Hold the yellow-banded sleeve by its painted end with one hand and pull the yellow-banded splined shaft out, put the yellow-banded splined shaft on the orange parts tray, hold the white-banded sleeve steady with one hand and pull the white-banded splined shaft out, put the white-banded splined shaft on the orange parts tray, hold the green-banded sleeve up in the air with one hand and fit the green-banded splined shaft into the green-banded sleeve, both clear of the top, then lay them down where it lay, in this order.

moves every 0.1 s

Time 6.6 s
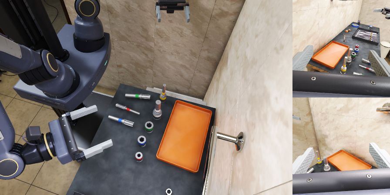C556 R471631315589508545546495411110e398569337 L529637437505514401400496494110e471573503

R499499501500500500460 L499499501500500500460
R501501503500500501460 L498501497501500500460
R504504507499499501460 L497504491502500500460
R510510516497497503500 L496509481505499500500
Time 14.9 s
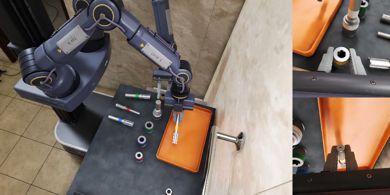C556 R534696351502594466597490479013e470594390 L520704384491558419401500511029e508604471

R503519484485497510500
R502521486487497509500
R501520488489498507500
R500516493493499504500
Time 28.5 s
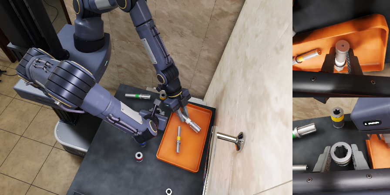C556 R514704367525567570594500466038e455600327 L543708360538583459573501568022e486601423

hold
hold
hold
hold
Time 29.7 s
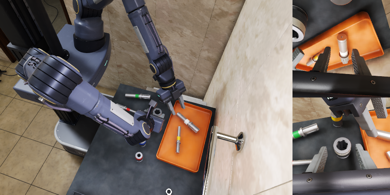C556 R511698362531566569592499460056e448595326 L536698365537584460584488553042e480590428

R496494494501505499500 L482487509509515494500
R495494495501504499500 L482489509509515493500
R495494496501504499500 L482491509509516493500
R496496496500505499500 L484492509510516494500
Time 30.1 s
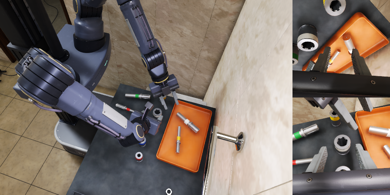C556 R509696359537564567588498453056e444593324 L527693369536586463593472525042e474584429

R497496495500505499500 L484493509510515495500
R496496496501504499500 L484493508509515494500
R496497496500504499500 L484495508509516494500
R496497496500505499500 L484495508510516494500
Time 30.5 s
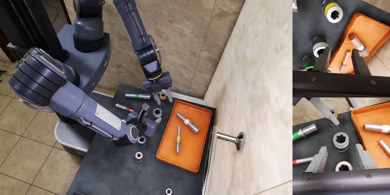C556 R508694356543564564585497447056e441591323 L520691372536588468592462498042e469580431

R496497496501504499500 L484496509510515495500
R496497496501504499500 L484497508510515495500
R496497497500504500500 L485498508509515494500
R496497496500504500500 L485498508510515494500
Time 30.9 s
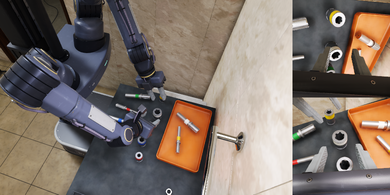C556 R506693354547563562581497441056e437590321 L513690375536589473585456471042e464577431

R496497496500504500500 L485498508510515495500
R496498497501504500500 L485499508510515495500
R497498497501504499500 L485499509510515495500
R496499496500504499500 L485500509510515494500
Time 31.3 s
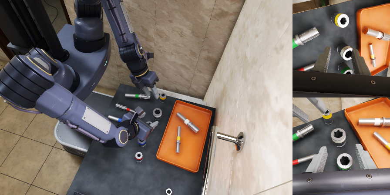C556 R505693352551561560577497436056e435590320 L507690378538590478572457445042e460575431

R496499496500504500500 L485500508510515494500
R496498496500504500500 L485501508510515495500
R496498496500504500500 L486501508510515495500
R496499497500504500500 L486501509511515495500
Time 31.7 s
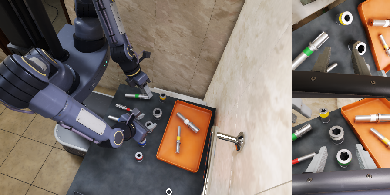C556 R503693350555561557573498432056e432589320 L501690381541590483553462424042e454573430

R496500496501504500500 L485502509511515495500
R496500496501504500500 L485503508510515495500
R496500497500504500500 L486503508510515494500
R496500497500504500500 L486503509511515494500
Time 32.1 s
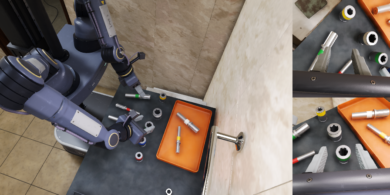C556 R501693348558561554569498427056e430589319 L494692385545589488530472409042e448573428

R496500497500504500500 L487504509511515495500
R496501496500503501500 L487505509511515495500
R496502497500503501500 L486505509511515495500
R496502497500504500500 L486506509511514495500
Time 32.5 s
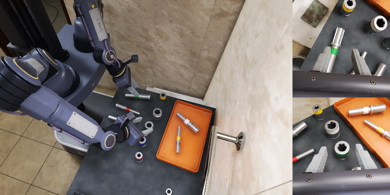C556 R500694346561561551565499424056e428588318 L489694388549587492506487401042e442574425

R497503498500503500500 L488507508510513495500
R498504499500503501500 L490507507508512495500
R500505501 L493508505506509497500
R501504502 L496507504504505498500
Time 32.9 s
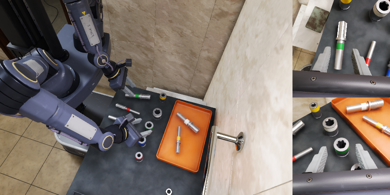C556 R500696345562562549562500422056e428590317 L485698390553585494490499400042e436576421

R501502502
hold
hold
L499500501
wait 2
R500499502
